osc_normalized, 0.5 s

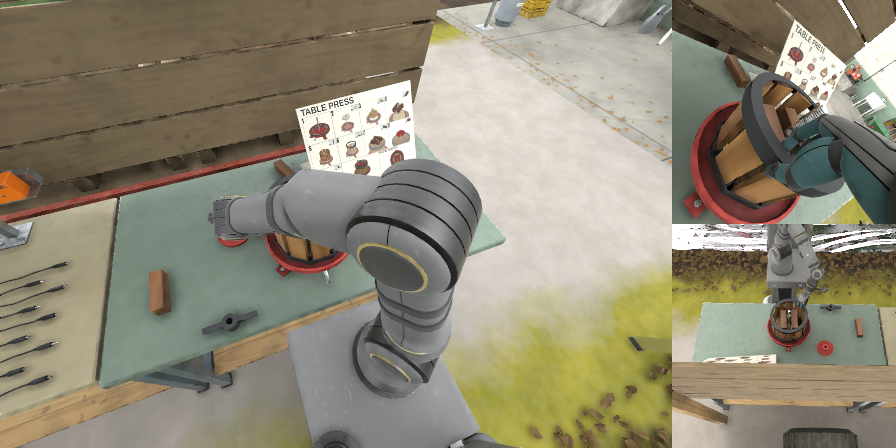R 392 134 208, 3 2 -100, 68 -73 1, 0, tips 16 33 104, 18 47 101, 3 43 99. Base. Camera 7 135 747, 54 -20 -82, -34 -94 0

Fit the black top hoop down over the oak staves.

[-0.001, -0.001, -0.008, 0.000, 0.000, 0.000, 0.70, -0.043, -0.230, 0.111, 0.003, 0.160, 0.049, -0.025, 0.171, 0.084, 0.000, 0.000, 0.000]
